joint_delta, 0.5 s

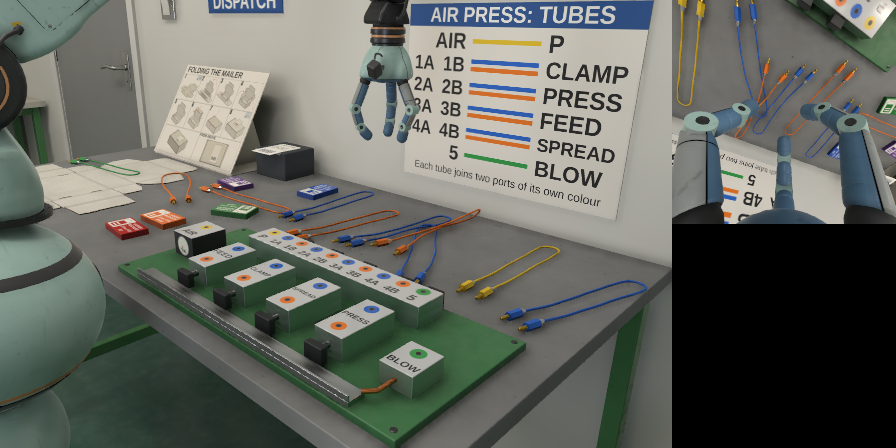R joints 27 39 69 3 66 -104, 537 -272 208, -1 0 -100, 24 97 0, 51, tips 0 -41 147, 26 15 147, -26 15 147. Torso joints 292. Base. Camera -382 -778 406, 78 52 -34, 55 -83 0

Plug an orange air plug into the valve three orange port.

R494576553505367543464t500517497i488493495m512493495 B500500500
